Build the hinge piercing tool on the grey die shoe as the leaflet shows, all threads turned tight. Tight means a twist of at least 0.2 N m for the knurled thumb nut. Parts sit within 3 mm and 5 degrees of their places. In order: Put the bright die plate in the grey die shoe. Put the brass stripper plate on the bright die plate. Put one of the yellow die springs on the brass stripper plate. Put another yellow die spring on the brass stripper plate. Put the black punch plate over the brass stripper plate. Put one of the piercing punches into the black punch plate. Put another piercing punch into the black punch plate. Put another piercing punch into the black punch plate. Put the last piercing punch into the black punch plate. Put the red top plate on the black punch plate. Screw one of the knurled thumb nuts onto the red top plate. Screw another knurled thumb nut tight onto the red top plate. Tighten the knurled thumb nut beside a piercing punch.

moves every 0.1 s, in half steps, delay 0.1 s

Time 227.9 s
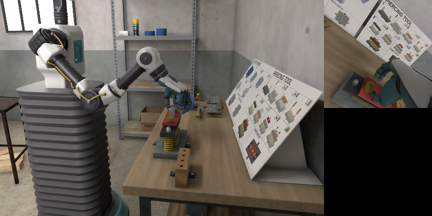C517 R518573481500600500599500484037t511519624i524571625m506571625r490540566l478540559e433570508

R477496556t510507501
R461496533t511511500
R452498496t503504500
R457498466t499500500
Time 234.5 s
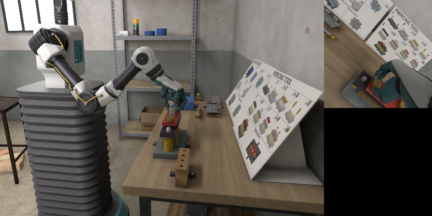C517 R513573485501600501600499497018t515532624i524563624m507566625r490541556l478542551e430572507

R498496500500520500500
R498496500500520500500
R498496500500520500500
R498496502498520500500
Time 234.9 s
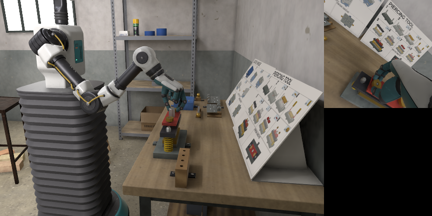C517 R513573485500600500599500484018t516532624i524562624m507566625r490542556l478542551e431573510

R498496502498520500500
R498496500500520500500i497487495m498481491r500501499
R498496500500520500500
R498496500500520502500
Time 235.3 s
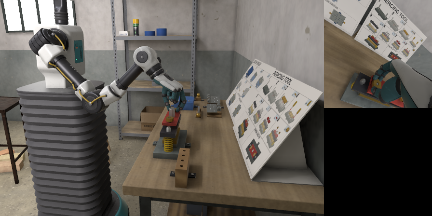C517 R514573485501600500596499471018t516532624i524562624m507566625r490542556l478542551e431573514

R498496502500496500500
hold
hold
hold
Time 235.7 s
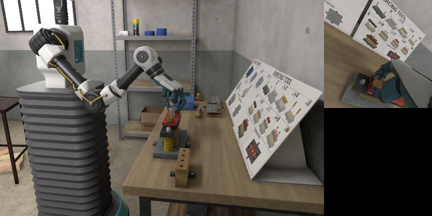C517 R513573485501600500595499469018t516532624i524564624m505565625r490543555l478542551e431573514

hold
Rt503524490i498489496m500486494
Rt501508498i499496499m500495499
Rt500499500i500501500m500501500
Rt501497500i500503500m500503500
Rt501496500i500505500m500505500
Rt500481500i500518500m501517500r500499504l501498503
